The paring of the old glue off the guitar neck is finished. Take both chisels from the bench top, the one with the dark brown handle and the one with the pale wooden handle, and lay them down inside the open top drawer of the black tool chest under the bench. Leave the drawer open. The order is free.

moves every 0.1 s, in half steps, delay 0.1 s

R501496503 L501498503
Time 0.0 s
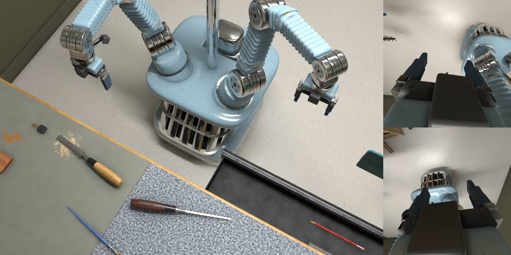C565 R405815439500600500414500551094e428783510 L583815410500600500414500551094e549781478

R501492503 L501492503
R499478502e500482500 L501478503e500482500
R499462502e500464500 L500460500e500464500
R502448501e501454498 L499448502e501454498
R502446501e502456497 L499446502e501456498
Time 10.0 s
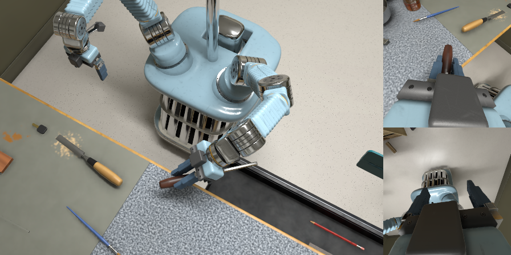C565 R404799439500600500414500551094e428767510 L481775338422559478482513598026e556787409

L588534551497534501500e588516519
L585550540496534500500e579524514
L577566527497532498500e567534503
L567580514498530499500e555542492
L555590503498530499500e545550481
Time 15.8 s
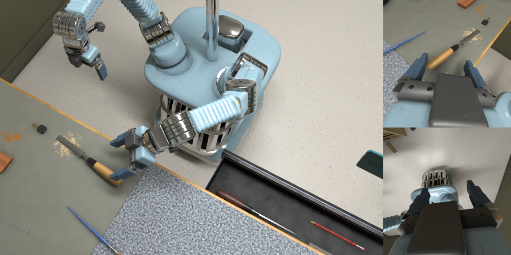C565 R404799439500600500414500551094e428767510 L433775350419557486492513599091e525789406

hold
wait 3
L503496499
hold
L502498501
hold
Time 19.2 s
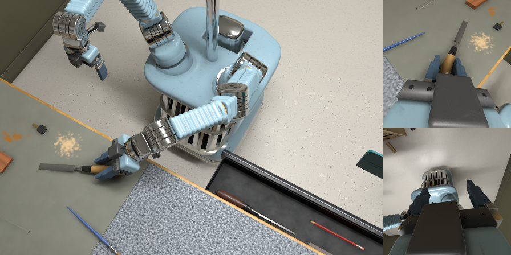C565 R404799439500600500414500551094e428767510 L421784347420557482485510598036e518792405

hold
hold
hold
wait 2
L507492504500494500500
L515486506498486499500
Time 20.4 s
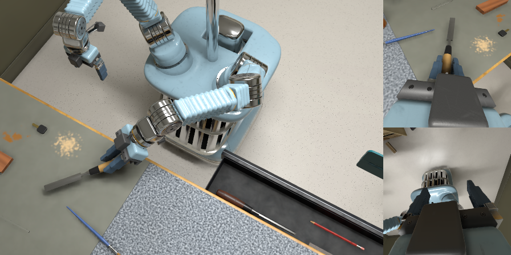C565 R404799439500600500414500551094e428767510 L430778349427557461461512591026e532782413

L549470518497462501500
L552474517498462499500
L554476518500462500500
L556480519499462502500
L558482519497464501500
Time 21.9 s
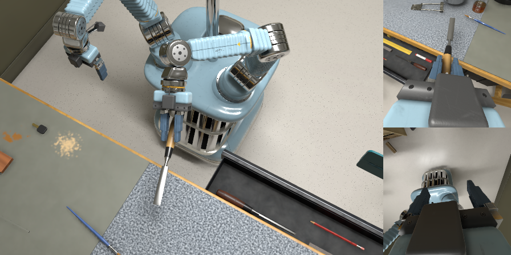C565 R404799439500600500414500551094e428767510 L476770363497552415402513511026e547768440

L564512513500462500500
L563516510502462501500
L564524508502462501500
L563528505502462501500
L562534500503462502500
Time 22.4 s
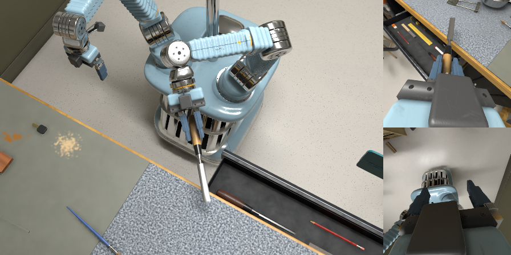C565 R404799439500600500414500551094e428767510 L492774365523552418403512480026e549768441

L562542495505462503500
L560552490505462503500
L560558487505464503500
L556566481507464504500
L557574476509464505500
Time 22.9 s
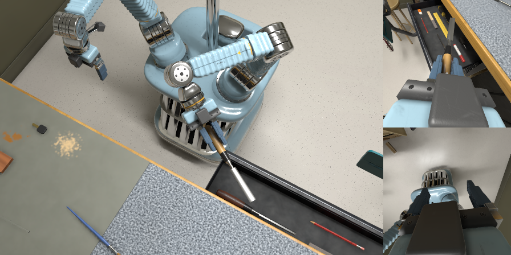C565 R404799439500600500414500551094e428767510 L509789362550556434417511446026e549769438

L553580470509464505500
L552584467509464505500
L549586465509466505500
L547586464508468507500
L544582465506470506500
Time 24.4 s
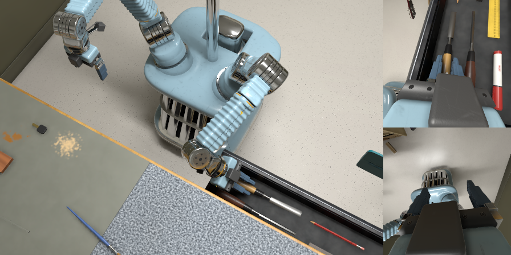C565 R404799439500600500414500551094e428767510 L530834347570567475453516413026e543778418

hold
hold
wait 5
L501496503500500500510
hold
hold
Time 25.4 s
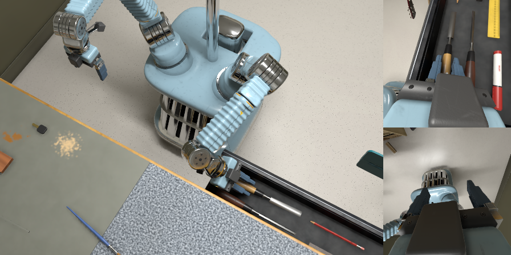C565 R404799438500600500414500551094e428767510 L530834347570567475454516413036e543778418

L500498500
hold
L499492502
L498486503499500502500
L495474502499502502500
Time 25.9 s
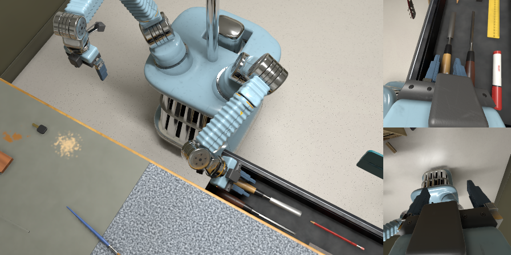C565 R404799438500600500414500551094e428767510 L530833346570567475454516413036e543778418

L492458502
L492440510
L496426520499500502540
L505420537500500500540
L514422553500500500540
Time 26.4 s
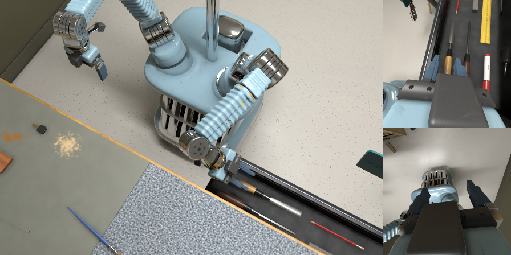C565 R404799439500600500414500551094e428767510 L529817351569568474453515413053e544775423

L520434559500500500537
L522446556501498498500
L517460544
L511474529
L506484517
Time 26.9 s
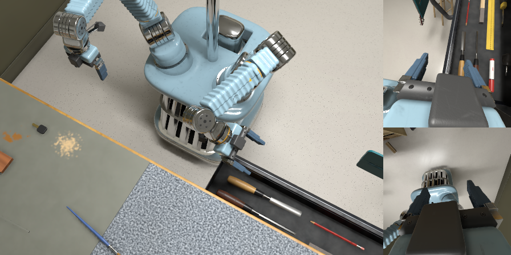C565 R404799439500600500414500551094e428767510 L533806362569567474453515413090e549771433

hold
hold
hold
hold
hold
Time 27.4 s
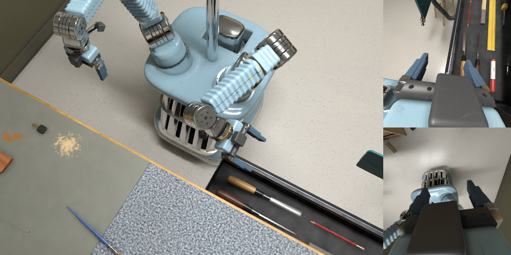C565 R404799438500600500414500551094e428767510 L534805364570567475453516413090e550771434

L499496502
hold
hold
hold
hold
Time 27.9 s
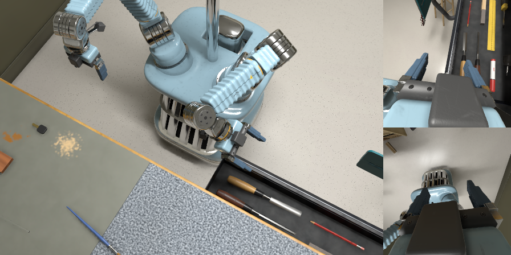C565 R404799439500600500414500551094e428767510 L533804364570567475453516413090e550771434

done
